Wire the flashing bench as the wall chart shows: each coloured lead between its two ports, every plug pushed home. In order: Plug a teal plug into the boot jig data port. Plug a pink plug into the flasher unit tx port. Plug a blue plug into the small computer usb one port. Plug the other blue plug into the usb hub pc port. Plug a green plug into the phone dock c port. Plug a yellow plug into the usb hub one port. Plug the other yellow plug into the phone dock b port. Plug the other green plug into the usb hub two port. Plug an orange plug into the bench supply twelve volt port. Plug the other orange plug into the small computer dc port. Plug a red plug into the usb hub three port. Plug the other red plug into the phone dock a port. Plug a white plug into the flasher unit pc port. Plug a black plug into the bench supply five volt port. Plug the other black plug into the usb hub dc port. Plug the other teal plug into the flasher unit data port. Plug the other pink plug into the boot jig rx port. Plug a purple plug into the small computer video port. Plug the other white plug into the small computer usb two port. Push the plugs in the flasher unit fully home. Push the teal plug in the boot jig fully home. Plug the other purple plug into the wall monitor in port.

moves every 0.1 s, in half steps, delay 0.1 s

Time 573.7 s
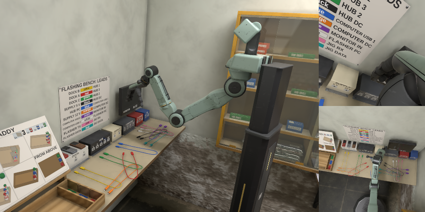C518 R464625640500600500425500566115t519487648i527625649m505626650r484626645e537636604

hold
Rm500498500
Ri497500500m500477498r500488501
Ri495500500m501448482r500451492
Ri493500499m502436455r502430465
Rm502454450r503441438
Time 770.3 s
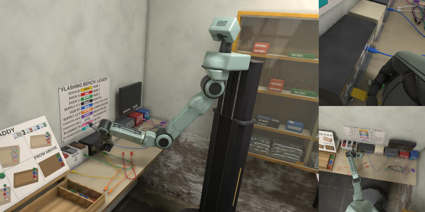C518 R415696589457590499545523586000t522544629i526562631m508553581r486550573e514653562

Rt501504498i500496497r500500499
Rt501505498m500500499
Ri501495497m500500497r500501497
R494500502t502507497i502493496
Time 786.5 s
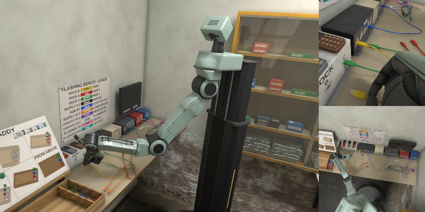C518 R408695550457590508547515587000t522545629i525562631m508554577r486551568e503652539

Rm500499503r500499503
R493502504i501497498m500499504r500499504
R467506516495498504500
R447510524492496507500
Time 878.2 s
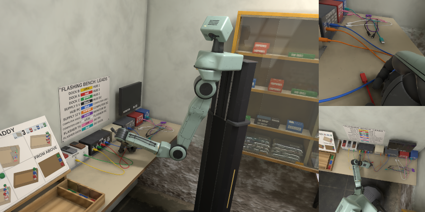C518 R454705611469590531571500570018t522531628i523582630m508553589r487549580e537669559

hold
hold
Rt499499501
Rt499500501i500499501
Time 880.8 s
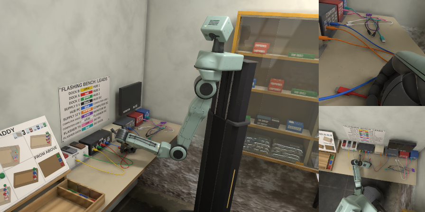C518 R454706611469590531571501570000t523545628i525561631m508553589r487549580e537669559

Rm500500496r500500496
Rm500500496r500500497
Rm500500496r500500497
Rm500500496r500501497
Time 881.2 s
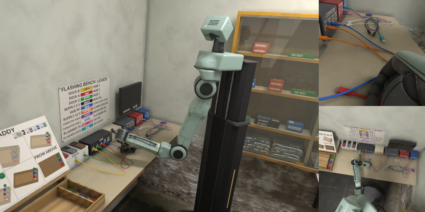C518 R454706611469590531571501570000t523545628i525561631m508553584r487549574e537669559

Rm500500496r500501497
R502500491r500501497
R501492475m500500497r500501497
R505486461502494499500m500501497r500501497
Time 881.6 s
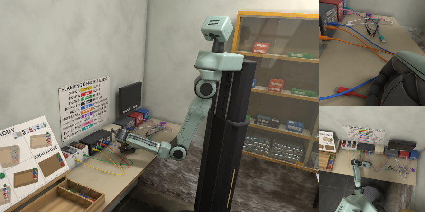C518 R454706610469590531571501570000t523545628i525561631m508553579r487550571e537669559

R513484452502482499500t500503499i501495497r500501498
R521484450500474500500i501496498m500500501r500501500
R521480450498468501500i501495497r500500501
R502462445501464502500m500500501
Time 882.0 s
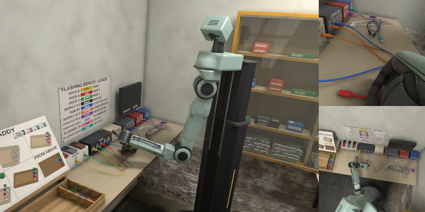C518 R457702600466590528563500578000t523545628i525561631m508554576r486551568e544671557

R472432435504462507500t500504498m500500499
R465432446505472509500t500505498i501494496r500501499
R481466472
hold
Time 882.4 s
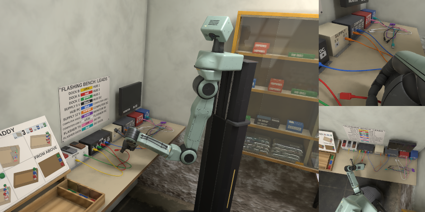C518 R454690587456588520541500591000t523545628i525561631m508554577r486551569e550672555

Rt500504498m500501499
R501500502500498500500t500502499i501496498m500501500
Ri501497498m500500502r500499502
Rm500499504r500498503
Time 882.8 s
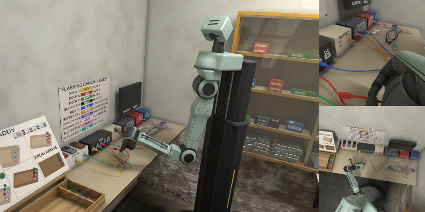C518 R453689587456587520540500592000t523545628i525561631m508554576r486552568e550672555

Rm500499504r500498503
Rr500499502
Rm500500502r500500502
hold
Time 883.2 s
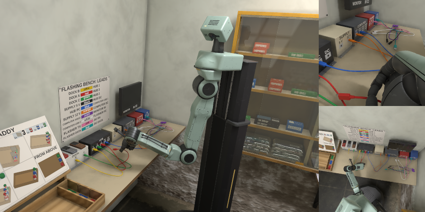C518 R453689587456587519540500592000t523545628i526561631m508553581r487550572e550672555

hold
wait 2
R470466463502490508500
R438436425505478515500
R426430407508472519500i500496497
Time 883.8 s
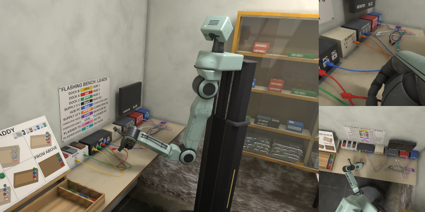C518 R448684581451585518535500594000t523545628i526561631m508553582r486550573e549672554

R429442409506472521500t500503499m500500499r500500499
R429448410504474522500t500504499i501495497m500500498r500500498
R428454411504476520500t500504498m500500497r500501497
R429460410501478516500t500505498i501494496m500500497r500501497
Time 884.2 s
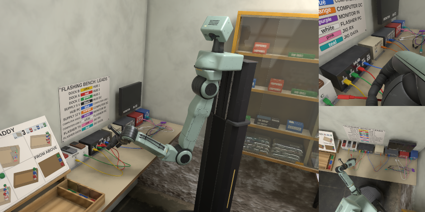C518 R433671560436576511516500599000t523545629i525561631m508553580r486550571e541670549

R431468410500480515500m500500497
R436480411501484510500m500501497r500501498
R444498417499490502500
R450528438498502492500
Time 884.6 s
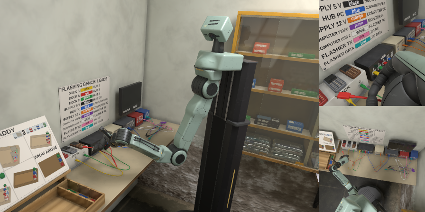C518 R418666540429571503503499600000t523545629i525561631m508554576r486552568e532667542

R454554459497512484500
R464570477496518480500
R476580490496522478500
R488584495495522476500
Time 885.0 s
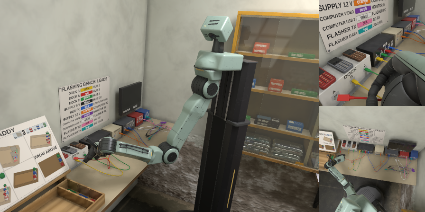C518 R410679532439579509514500599000t523545629i525561631m508554576r486552568e519660534

R499584496493522477500
R509582495494520479500
R515572494495516483500
R519558494494512487500
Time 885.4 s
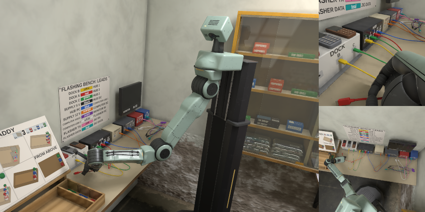C518 R411698531454588515530499595000t523545628i525561631m508554576r486552568e510653530

R521540494496508493500
R517524493
R507510496500502500500t500504498i501495496
Rt500503499i501496497
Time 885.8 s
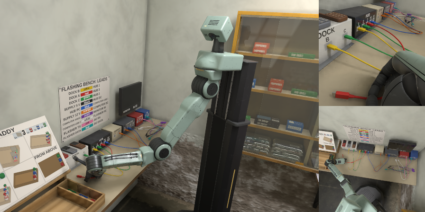C518 R415706530459590516535500594000t523545628i525561631m508554576r486552568e508652529

Rt500502499i501497498m500499502r500499501
Rm500499504r500499503
Rm500499504r500498504
Rm500500503
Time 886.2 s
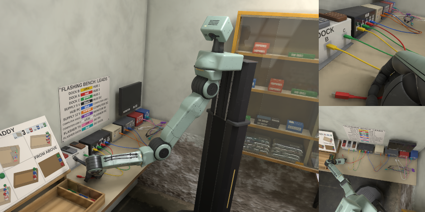C518 R415706530459590516535500594000t523545628i526561631m508553579r486551570e508652529

Rm500500502
Rr500500501
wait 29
Rm500500501
Rt499500500i500501499m500499503r500499502
R500502500t499497500i498508499m500499506r500499505
Rt499495500i498512499m499500507r500499506
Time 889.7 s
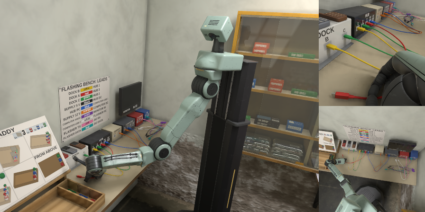C518 R415706530459590516535500594000t523545628i526561631m508553582r486550573e508652529

Rt499494501m500500503r500500505
Rt499494501i499505501m500500503r500500503
Rt500495501
hold
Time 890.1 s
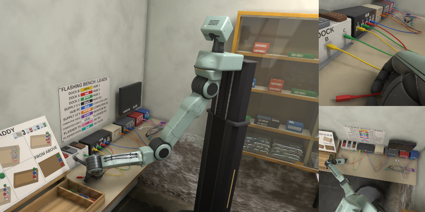C518 R415706530459590516535500594003t522541628i524573630m508552588r487549579e508652529

hold
Rt500498501
hold
hold
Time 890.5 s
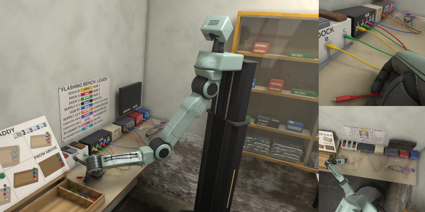C518 R415706530459590516535500594005t523538628i524573631m508552590r487549580e508652529

hold
R500502500t499500502
hold
hold
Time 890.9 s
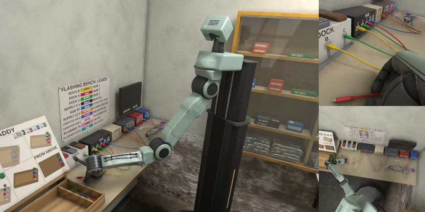C518 R415706530459590516535500594005t523538628i524573631m508552590r487549580e508652529

hold
hold
hold
hold
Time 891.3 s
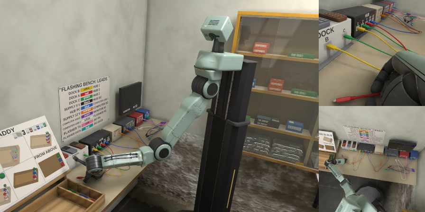C518 R415705530459590516535500594005t523539629i524573631m508552590r487549580e508652529

Rt499500500
hold
hold
Rt498500500
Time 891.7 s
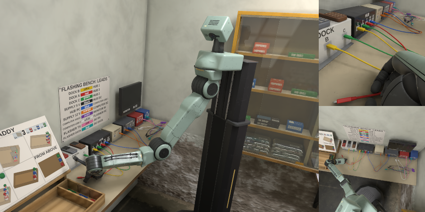C518 R415705530459590516535500594004t523539629i524573631m508552590r487549580e508652529

hold
hold
hold
hold
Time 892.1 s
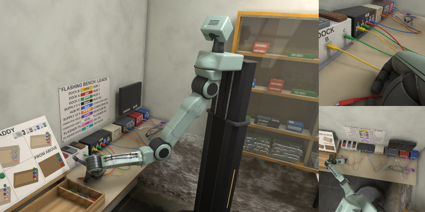C518 R415706530459590516535500594004t522539629i524573631m508552590r487549580e508652529

hold
hold
Rt499500501
hold
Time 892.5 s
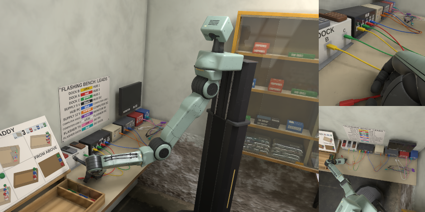C518 R415706530459590516535500594004t522539629i524573631m508552590r487549580e508652529

hold
hold
hold
hold
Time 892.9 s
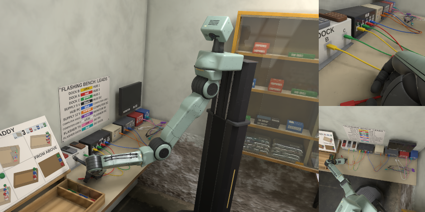C518 R415705530459590516535500594004t522540629i524573631m508552590r487549580e508652529

hold
hold
hold
hold
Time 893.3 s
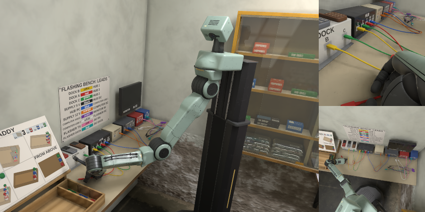C518 R415705530459590516535500594004t522540629i524573631m508552590r487549580e508652529

Rt499500500
Rt500499500
hold
hold
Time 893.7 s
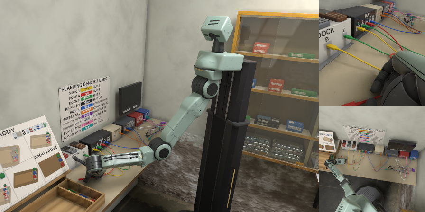C518 R415706530459590516535500594004t522540629i524573631m508552590r487549580e508652529

Rt500500501
hold
hold
hold
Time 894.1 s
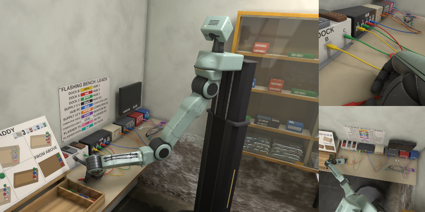C518 R415706530459590516535500594004t522540629i524573631m508552590r487549580e508652529

hold
hold
hold
hold
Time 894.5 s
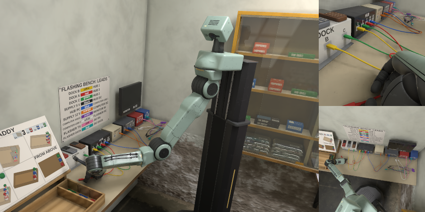C518 R415706530459590516535500594004t522540629i524573631m508552590r487549580e508652529

Rt499500501
hold
hold
hold
Rt499499500
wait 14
Rt499500501
hold
hold
hold
hold
hold
hold
hold
hold
hold
Rt500499501
hold
hold
hold
hold
hold
hold
hold
hold
hold
hold
hold
hold
Rt499499501
Rt499499500
hold
hold
hold
hold
R500496500t499498501i500501500
R500490500500498500500t499497501i500502500
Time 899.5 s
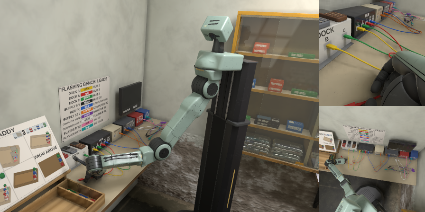C518 R415706530459590516535500594004t522539628i524573631m508552590r487549580e508652529

R496490499501484504500t500498500
R491496498502470506500t501500500
R491500498502462508500
R489500499500462508500
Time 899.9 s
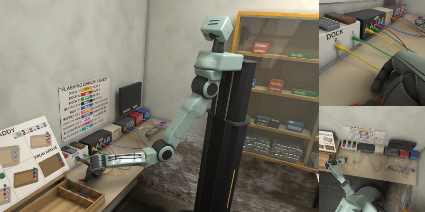C518 R413704529455589509521500598007t522537629i524575631m508552590r487549580e512655531

R489500499500462508500
R489500499501462510500
R491500498501462510500
R491502498498466509500
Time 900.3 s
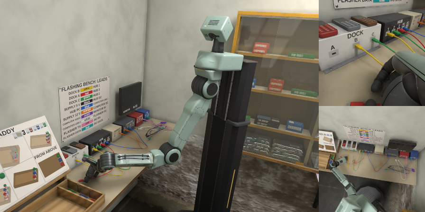C518 R411704528449586496491500600007t522538629i524575631m508552590r487549580e523662537

R495506497498478507500
R498508501
R500506500
R500506500
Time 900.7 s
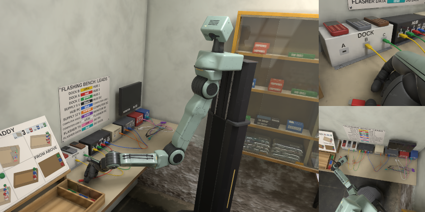C518 R409705528447584488478500598007t522538629i524575631m508552590r487549580e528665541

hold
Rt499499500
hold
R500506500
R502510499
R502510499
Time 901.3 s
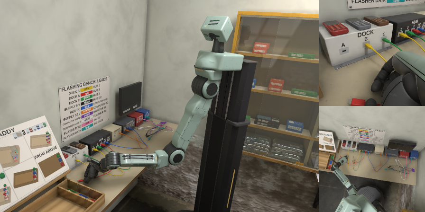C518 R409705528446583488478500598006t523538628i524575631m508552590r487549580e529665541

hold
Rt498498502
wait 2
Rt497497502
hold
Rt497497503
Rt497497503r500499500
hold
Rt497496503
Rt496496503
Rr500501500
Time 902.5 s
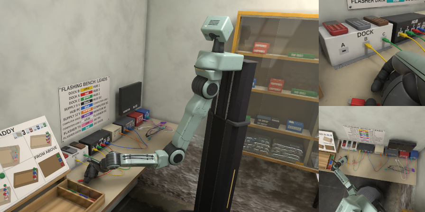C518 R410705528446583488478501598006t523538628i524575631m508552590r486548580e529665541

R500512500
hold
hold
Rt496495503
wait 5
Rt497494503
hold
hold
Rt496495503
Rt496495503
hold
hold
hold
hold
R502502499t497493502i500502499
R501492498t496491502i499503499
R500488487502494499500
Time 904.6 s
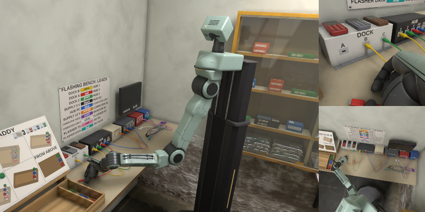C518 R410705528446584488478501598009t521536629i524575631m508552590r486549580e529665541

R503488480502490499500t502501499
R504494486500492500500t503504498
Rt503505498
hold
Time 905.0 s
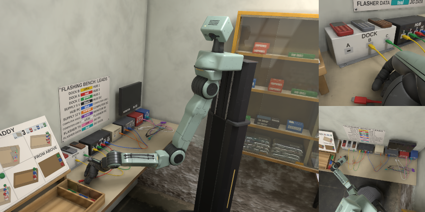C518 R410703525447584485473500596014t521532629i523578630m508552590r486549580e530666541

hold
hold
hold
hold
hold
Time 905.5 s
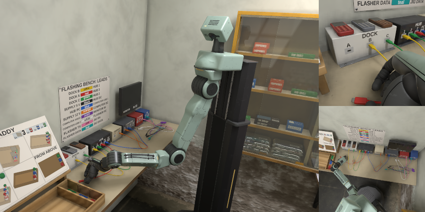C518 R410703525447584485473500596012t522535628i523578630m508552590r486549580e530666541

hold
hold
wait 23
R502514499
R504526499
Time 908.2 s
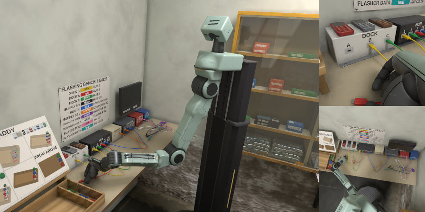C518 R410703525447584485473500596012t522535628i523578630m508552590r486549580e530666541

R504520499
hold
hold
hold
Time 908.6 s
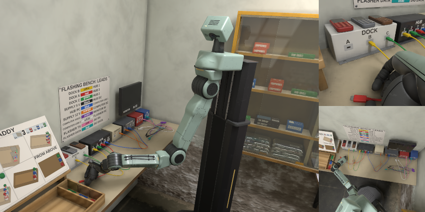C518 R411705525448584486473500596011t522535628i523578630m508552590r486549580e530666541

Rt500498501
Rt500501501i500497501
Rt500503501i501496501
Ri501495500
Rt500503500i501494500
Rt499503500i500495500
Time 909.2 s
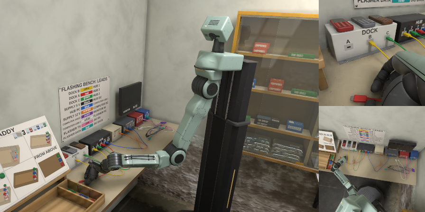C518 R411705525448584485473500596007t523537629i524574631m508552590r486549580e530666541

Ri500495500
Rt499503500i500495500
Rt500503500i501495500
Rt500504500i501495500
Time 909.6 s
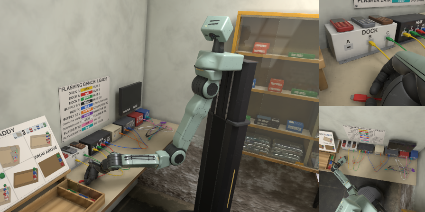C518 R411705525448584485473500596001t523540629i524567631m508552590r486549580e530666541

Rt500504500i501495499
Rt499504500i500495499
Rt499504500i500496499
Rt499501499i500499499
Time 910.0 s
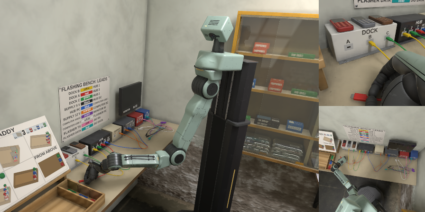C518 R411705525448584486473500596000t523544629i525562631m508552590r486549580e530666541

Rt500504498i501496497m500500498r500500498
Rt500506497i501494496m500499496r500500496
Ri501494497
Rm500500496r500500496
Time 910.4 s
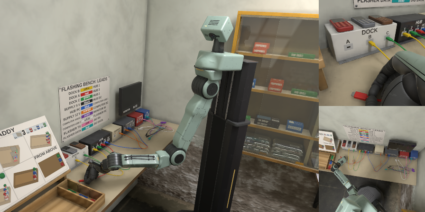C518 R411705525448584486473500596000t523544629i525562631m508552587r486549577e530666541

Rm500500496r500500497
Rm500500496r500500497
Rm500500496r500501497
hold
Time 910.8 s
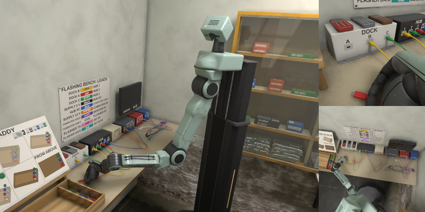C518 R411706525447584485473500596000t523544628i525562631m508552582r486549574e530666541

Rm500500496r500501497
R502504499t500507497i501493496r500501497
R502496499t500509496i502491495m500501497r500501497
R500486500r500501497
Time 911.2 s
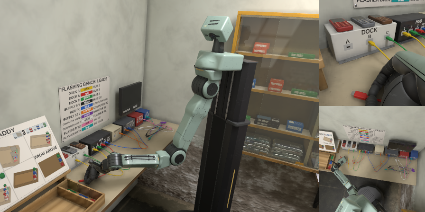C518 R411705525447584485473500596000t523544629i525562631m508552578r486551570e530666541

R499470498i502492495m500501498
R501460502500504500500t500506497i500494496m500501498
R503470510498518501500t501505498i500495497m500501499
R506484519496534499500
